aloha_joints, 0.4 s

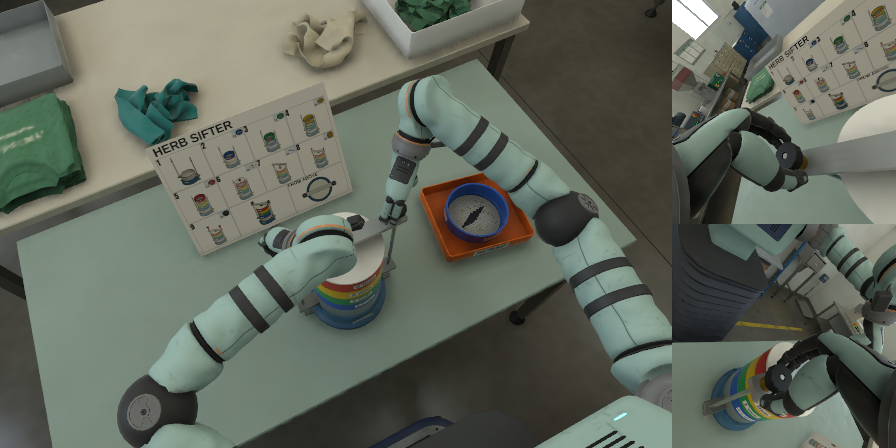R joints 83 34 -39 57 158 -139 -27, 539 -109 311, 0 1 -100, -59 81 1, 38, tips 13 14 105, 18 65 106, 4 64 105. L joints 94 45 -68 101 108 -132 150, 538 107 311, 0 0 -100, -85 -52 0, 38, tips 12 -14 105, 18 -65 105, 4 -65 105. Torso joints 256. Base. Camera 194 154 1062, 43 -18 -89, -43 -90 -3
[1.639, 0.790, -1.179, 1.771, 1.888, -2.296, 2.613, 0.47, 0.012, -0.014, 0.105, 0.018, -0.065, 0.105, 0.004, -0.065, 0.105, 1.446, 0.591, -0.677, 1.002, 2.763, -2.419, -0.477, 0.47, 0.013, 0.014, 0.105, 0.018, 0.065, 0.106, 0.004, 0.064, 0.105, 0.256, 0.000, 0.000, 0.000]

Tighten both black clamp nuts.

[1.653, 0.785, -1.192, 1.760, 1.906, -2.305, 2.632, 0.43, 0.012, -0.017, 0.105, 0.018, -0.062, 0.105, 0.004, -0.063, 0.105, 1.456, 0.587, -0.687, 0.992, 2.772, -2.433, -0.478, 0.44, 0.013, 0.017, 0.105, 0.018, 0.062, 0.106, 0.004, 0.062, 0.105, 0.256, 0.000, 0.000, 0.000]
